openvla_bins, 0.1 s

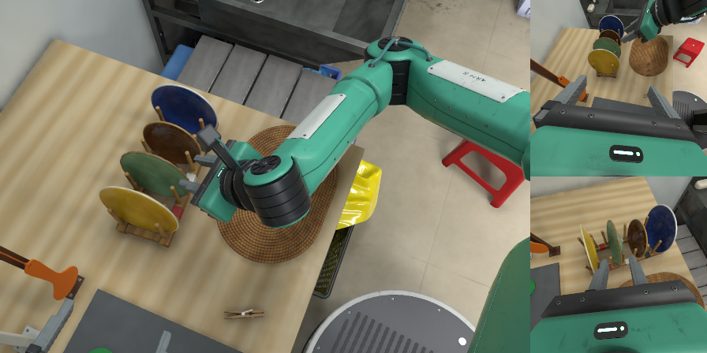R -112 -5 763, -61 -12 78, 48 -84 26, 36. L -179 181 567, 10 -48 87, 93 34 9, 110. Camera 882, 0 -39 -92

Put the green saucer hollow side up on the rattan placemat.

123 127 135 128 128 128 84 128 128 128 128 128 128 255
